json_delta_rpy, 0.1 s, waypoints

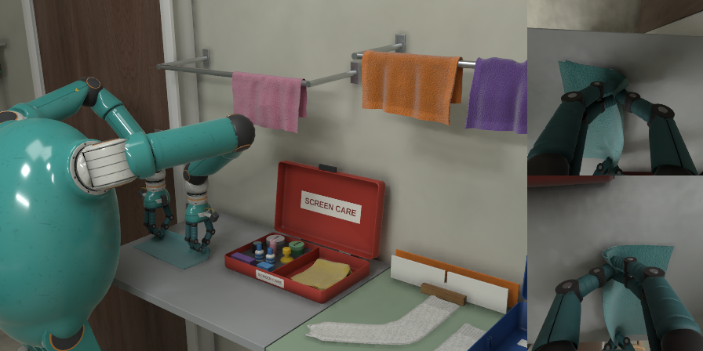R 407 -98 33, 0 0 -100, -100 0 0, 0, tips 0 -10 143, 12 2 146, -12 2 145. L 413 96 32, 1 0 -100, 100 -1 1, 0, tips 0 8 142, 12 -4 144, -12 -3 145. Base. Camera -823 -1491 846, 70 64 -31, 67 -74 -4

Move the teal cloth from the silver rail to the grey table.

{"right": {"position": {"x": 6.7, "y": 0.3, "z": -4.3}, "rotation": {"roll": -0.4, "pitch": -0.2, "yaw": 0.0}, "grip": 0.01, "thumb": {"thumb_x": 0.0, "thumb_y": 16.5, "thumb_z": -8.1}, "index": {"index_x": 0.0, "index_y": -14.3, "index_z": -7.2}, "middle": {"middle_x": 0.0, "middle_y": -13.8, "middle_z": -7.8}}, "left": {"position": {"x": 6.8, "y": -0.1, "z": -3.8}, "rotation": {"roll": -0.2, "pitch": 0.2, "yaw": 0.0}, "thumb": {"thumb_x": 0.0, "thumb_y": -14.2, "thumb_z": -7.8}, "index": {"index_x": 0.0, "index_y": 11.3, "index_z": -5.3}, "middle": {"middle_x": 0.0, "middle_y": 13.0, "middle_z": -6.8}}, "base": {"forward": 0.0, "left": -0.1, "turn_left": 0.0}}
